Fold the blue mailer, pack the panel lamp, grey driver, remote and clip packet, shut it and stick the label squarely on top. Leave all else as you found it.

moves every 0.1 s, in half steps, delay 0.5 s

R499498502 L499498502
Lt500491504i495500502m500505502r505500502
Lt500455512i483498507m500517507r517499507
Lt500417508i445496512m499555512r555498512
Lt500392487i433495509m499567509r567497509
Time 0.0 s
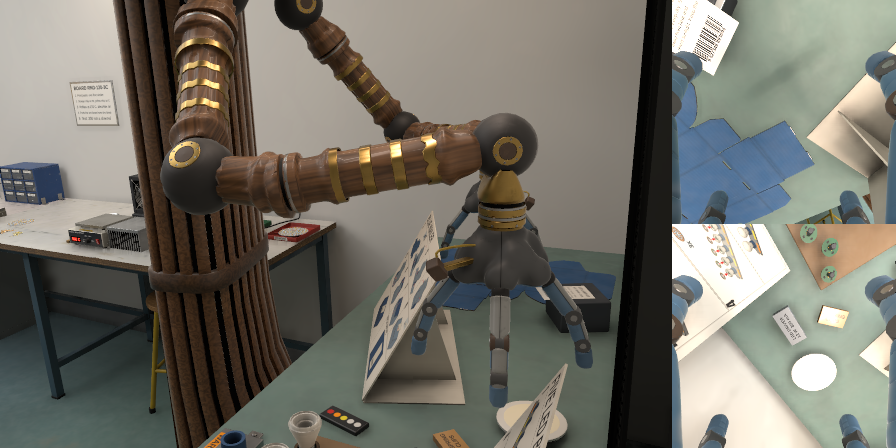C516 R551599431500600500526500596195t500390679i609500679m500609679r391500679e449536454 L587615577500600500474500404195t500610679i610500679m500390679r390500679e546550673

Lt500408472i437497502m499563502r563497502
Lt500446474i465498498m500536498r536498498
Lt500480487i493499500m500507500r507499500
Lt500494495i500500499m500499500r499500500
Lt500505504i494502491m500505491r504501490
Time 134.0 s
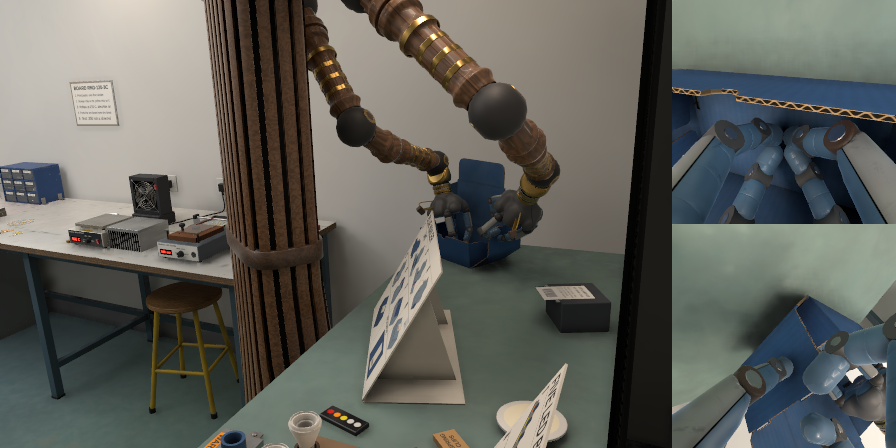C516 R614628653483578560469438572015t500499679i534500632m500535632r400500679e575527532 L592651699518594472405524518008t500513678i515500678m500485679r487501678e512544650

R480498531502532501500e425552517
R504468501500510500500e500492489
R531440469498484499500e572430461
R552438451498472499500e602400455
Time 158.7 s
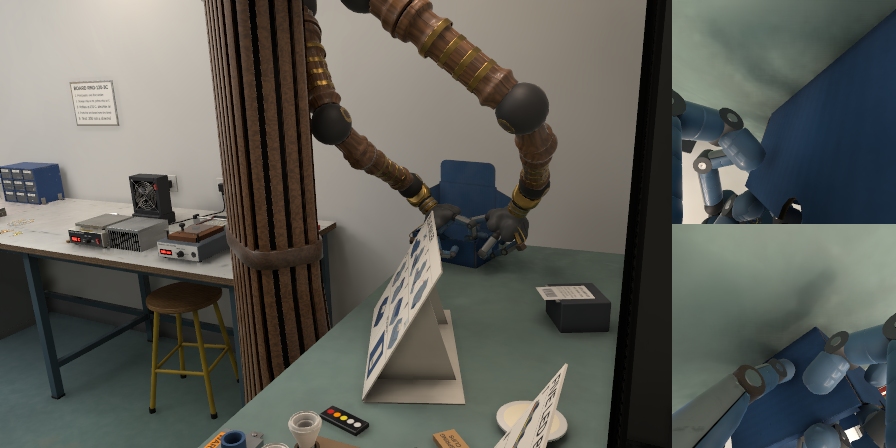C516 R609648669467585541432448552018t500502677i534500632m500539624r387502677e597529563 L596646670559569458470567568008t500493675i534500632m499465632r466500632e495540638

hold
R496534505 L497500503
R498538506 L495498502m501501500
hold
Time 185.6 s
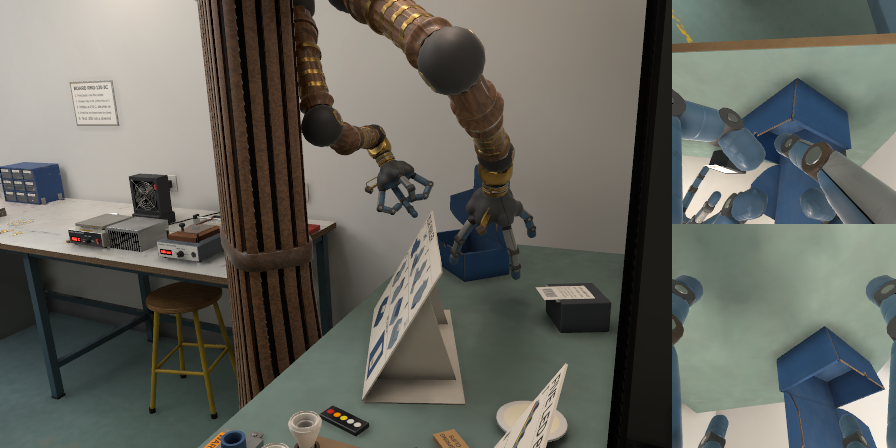C516 R596619605510591541473463589195t500391679i610500679m500609679r390500679e547502498 L557619698540582459490548587015t500501679i534500632m500466632r466500632e489540633

R534498555500492500500 L506498545500492498500e517514523 B484496480
R533498556500494500500 L507498543500492498500e516514522 B485496480
R532498554498494498500 L508498540500492500500e518514522 B485496481
R533498551498492498500 L507500540500492500500e518512522 B485496481
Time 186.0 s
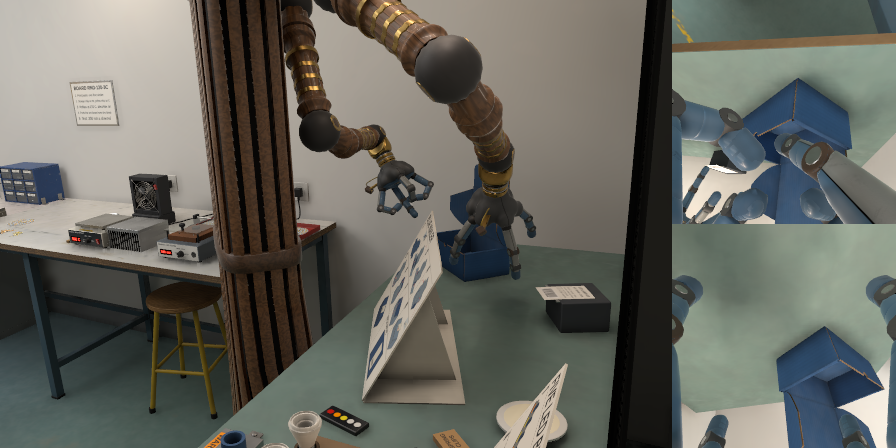C516 R596619605510591541472463589195t500391679i610500679m500609679r390500679e545505496 L557619698540582460490548587015t500501679i534500632m500466632r466500632e487543634

R530498550500492500500 L505500539500492500500e515512521 B486496482
R529496547500494500500 L506498537500494500500e513512520 B487496483
R526498544500494498500 L505500535500494500500e513512520 B488496484
R523498539500494498500 L504500531500494498500e512510516 B489497485
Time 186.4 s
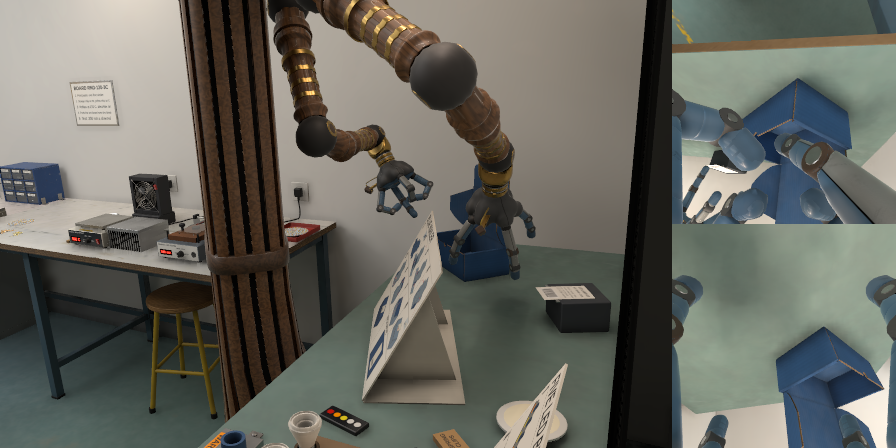C516 R596619605510591541473463589195t500391679i610500679m500609679r390500679e543508496 L557619698540582459490548587015t500501679i534500632m500466632r466500632e485547634

R520498535500496500500 L505498529500494498500e510508513 B490497487
R519498530500496500500 L503498525e508506515 B491497489
R514498523 L502500520500496500500 B493498492
R508498519500498498500 L501500514 B495499493
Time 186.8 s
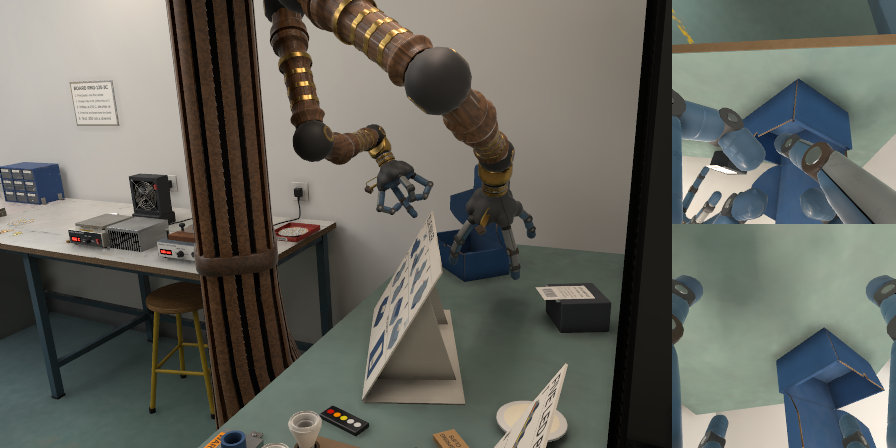C516 R596619605510591540473463589195t500391679i610500679m500609679r390500679e541509496 L557619698539582459490548587015t500501679i534500632m500466632r466500632e483550635

R507498515500498498500 L501500512 B496499495
R503498508
R500498504
hold
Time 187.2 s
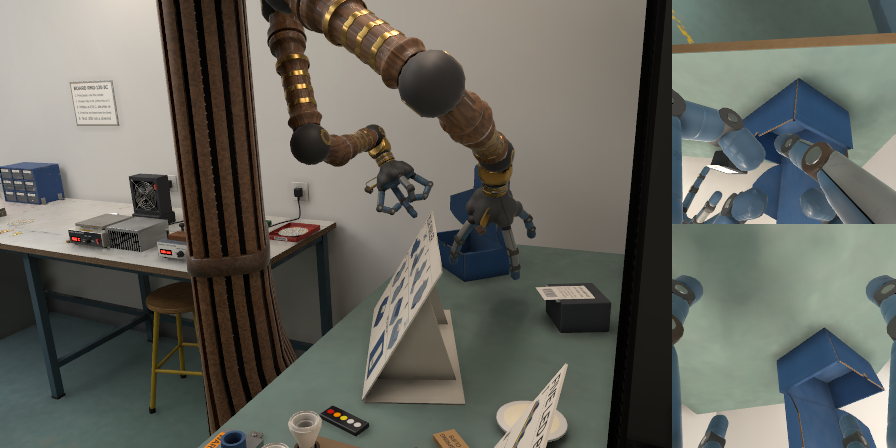C516 R596619604510591540473463589195t500391679i610500679m500609678r390500679e539510496 L557619698540582459491548587015t500501679i534500632m500466632r466500632e481552635

hold
hold
hold
R497498456496500502500t500505499i495500500m500494500r506500500
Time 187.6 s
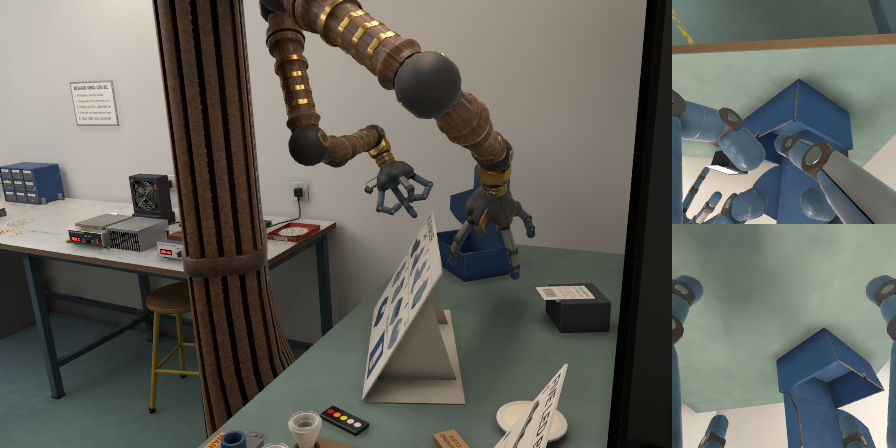C516 R595619605511591541473463589195t500391679i610500679m500609678r390500679e537511497 L557619698540582459491548587015t500501679i534500632m500466632r466500632e480553636

R499498412492500501500t500511499i489500500m500488500r511500500
R498498392490500501500t500511500i488500500m500487500r512500500
R494500393490500503500t500509500i489500500m500488500r512500500
R496500395490500503500t500506500i489500500m500488500r512500500
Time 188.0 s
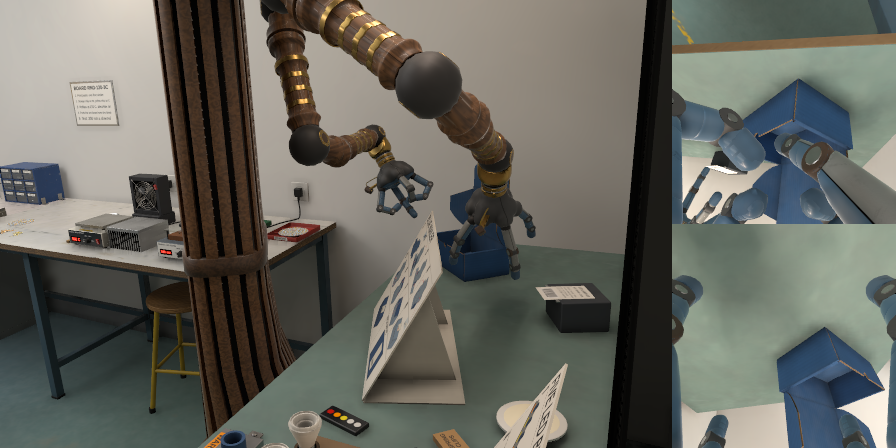C516 R596619605511591541473463589195t500391679i610500679m500609678r390500679e537511497 L557619698540582459491548587015t500501679i534500632m500466632r466500632e480553635

R494500397488500503500t500505500i489500500m500488500r512500500
R490500397488500503500t500506500i489500500m500495500r511500500e484456471
R490500397490500503500t500507500i495500500m500495500r505500500
R490500395490500503500t500508500i495500500m500496500r503500500
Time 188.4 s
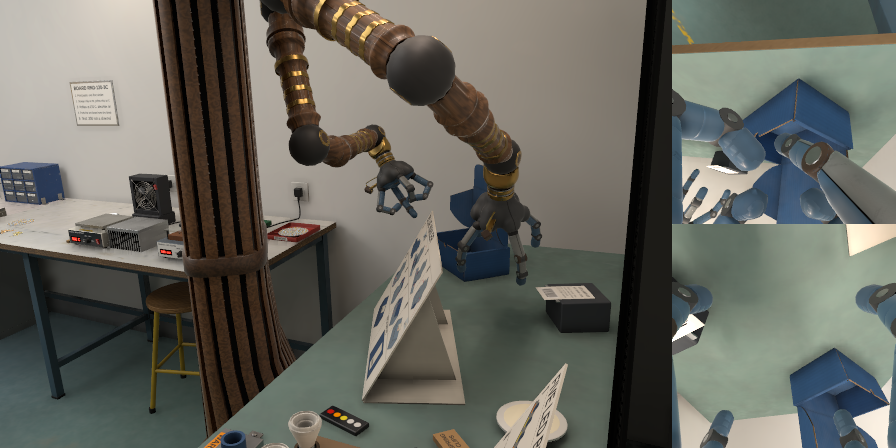C516 R595619586510593535473468591175t500402679i598500679m500596679r402500679e533505490 L557619698540582459491548587015t500501679i534500632m500466632r466500632e480552635

R486502395488498503500t500501500i498500500m500498500r502500500
R484502396488498503500t500505501i485500500m500486500r515500500
R484502398490500503500t500500499i499500500m500499500r501500500e479472482
R484502398490500503500t500503500i498500500m500498500r501500500e467492483
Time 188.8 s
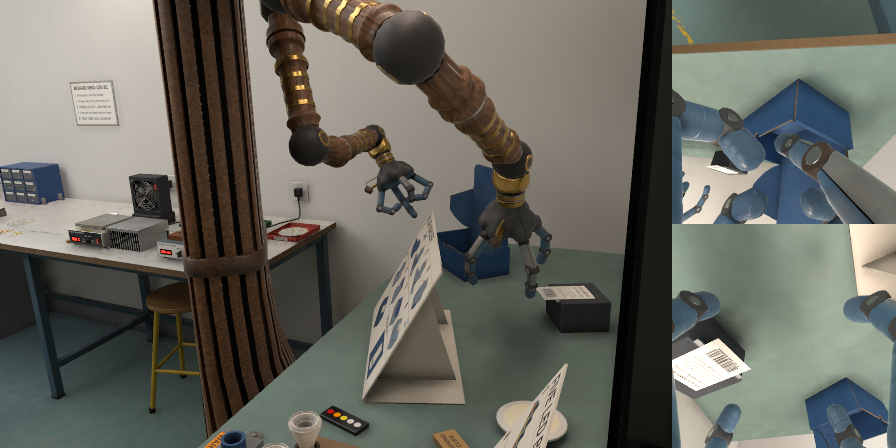C516 R594620562508596528474475593156t500410679i585500679m500585679r416500679e528496482 L557619698540582459491548587015t500501679i534500632m500466632r466500632e480553636

R484502398488500503500t500502500i506500500m500506500r493500500e451508482
R480504398488500503500
R480504398488498503500t500502500
R480504396488498501500
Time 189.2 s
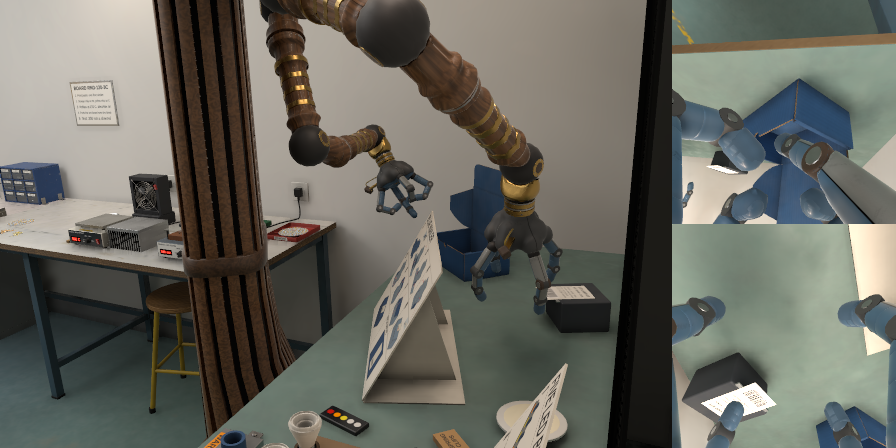C516 R591621539506598521474482595142t500415679i577500679m500577679r424500679e521489476 L557619698540582459491548587015t500501679i534500632m500466632r466500632e480553636

R480504398490500501500e481486490
R478504400490500503500e471502492
R476506400488498503500e458516493
R472512402488498501500
